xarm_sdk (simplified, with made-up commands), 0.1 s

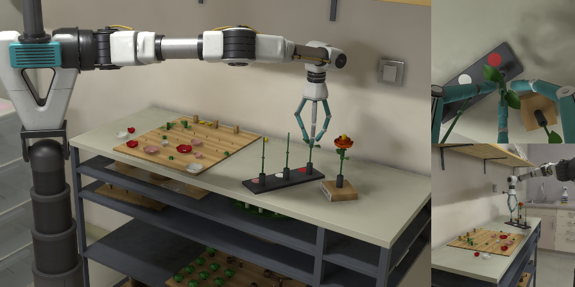R 51 -866 144, 0 0 -100, -74 -68 0, 25, tips 0 -19 199, 17 10 200, -16 9 199. Base. Camera -1778 -198 927, 91 -17 -39, -18 -98 1
arm.set_servo_cartesian([50.9, -865.8, 143.8, 179.7, -0.1, -47.5])
arm.set_gripper_position(122)
arm.move_thumb(0.0, -18.9, 199.0)
arm.move_index(16.8, 9.7, 199.6)
arm.move_middle(-16.1, 9.1, 199.2)
base.move(0.0, 0.0, 0.0)

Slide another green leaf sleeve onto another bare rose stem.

arm.set_servo_cartesian([52.1, -865.0, 155.3, 179.8, -0.1, -47.5])
arm.set_gripper_position(127)
arm.move_thumb(0.0, -19.9, 199.0)
arm.move_index(16.7, 9.7, 199.7)
arm.move_middle(-17.1, 10.1, 199.2)
base.move(0.1, -0.1, 0.0)
